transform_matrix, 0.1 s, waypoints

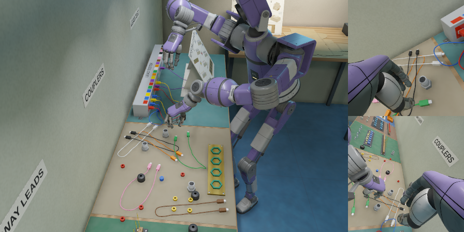R 454 -133 331, 1 0 -100, 93 37 1, 23, tips 14 28 125, 24 66 125, 6 66 126, -10 41 66. L 525 -12 97, 1 0 -100, -89 45 -1, 23, tips 15 -28 124, 24 -66 125, 6 -66 125, -10 -40 66. Base. Camera 1130 881 966, -44 -66 -60, -83 56 -1
right matrix: -0.367 0.930 0.014 0.454 0.930 0.367 0.003 -0.133 -0.002 0.014 -1.000 0.331; gripper: 0.023; thumb: 0.014 0.028 0.125; index: 0.024 0.066 0.125; middle: 0.006 0.066 0.126; ring: -0.010 0.041 0.066
left matrix: -0.447 -0.894 0.012 0.525 -0.894 0.447 -0.004 -0.012 -0.002 -0.012 -1.000 0.097; gripper: 0.023; thumb: 0.015 -0.028 0.124; index: 0.024 -0.066 0.125; middle: 0.006 -0.066 0.125; ring: -0.010 -0.040 0.066
base: 0.000 0.000 0.000

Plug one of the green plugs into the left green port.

right matrix: -0.359 0.933 0.012 0.454 0.933 0.359 0.000 -0.133 -0.004 0.012 -1.000 0.332; thumb: 0.015 0.029 0.124; index: 0.024 0.065 0.126; ring: -0.010 0.040 0.065
left matrix: -0.621 -0.784 0.013 0.524 -0.784 0.621 -0.017 -0.012 0.006 -0.021 -1.000 0.058; thumb: 0.015 -0.029 0.124; index: 0.023 -0.066 0.125; middle: 0.007 -0.065 0.125
